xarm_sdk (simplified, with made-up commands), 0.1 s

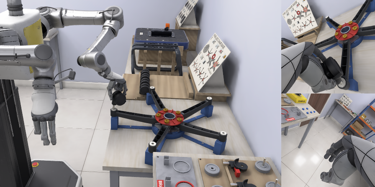R 365 -580 1093, 0 0 -100, 17 -99 0, 38, tips 14 24 134, 26 77 136, 7 78 135, -11 44 71. L 521 -49 956, -3 -2 -100, -85 -52 3, 28, tips 14 -22 134, 16 -84 135, 7 -48 68, -11 -47 60. Base. Camera 640 -1289 1620, 0 89 -46, 100 2 4
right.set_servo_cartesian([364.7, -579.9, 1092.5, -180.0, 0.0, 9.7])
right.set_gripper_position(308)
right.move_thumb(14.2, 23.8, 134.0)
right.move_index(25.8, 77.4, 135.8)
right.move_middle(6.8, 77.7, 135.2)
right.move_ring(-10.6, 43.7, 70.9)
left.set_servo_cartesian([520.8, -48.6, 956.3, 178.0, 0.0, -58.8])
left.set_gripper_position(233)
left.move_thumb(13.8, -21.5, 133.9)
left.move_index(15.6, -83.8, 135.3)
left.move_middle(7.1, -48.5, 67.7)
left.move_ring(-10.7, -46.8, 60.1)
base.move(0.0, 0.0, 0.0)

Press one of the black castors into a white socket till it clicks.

right.set_servo_cartesian([364.6, -579.6, 1092.7, -180.1, 0.1, 9.7])
right.move_thumb(14.0, 23.5, 133.9)
left.set_servo_cartesian([521.6, -47.3, 953.8, 178.0, 0.0, -58.7])
left.set_gripper_position(108)
left.move_thumb(12.8, -61.5, 119.5)
left.move_index(21.0, -45.4, 123.2)
left.move_middle(7.0, -47.8, 68.1)
left.move_ring(-10.7, -46.2, 60.2)
base.move(-0.1, -0.1, 0.0)
